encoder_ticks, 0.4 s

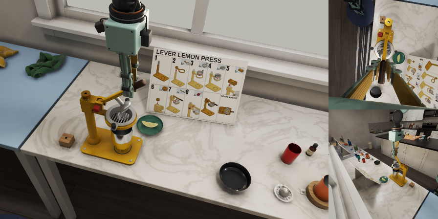R joints 53 30 111 0 38 -143, 449 -559 343, 1 -1 -100, 100 0 1, 20. Torso joints 255. Base. Camera -138 -768 879, 70 11 -71, 23 -97 8
2652,2392,3313,2047,2479,422,20,255,0,0,2048

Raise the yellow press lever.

2613,2326,3360,2051,2507,457,16,255,0,0,2048
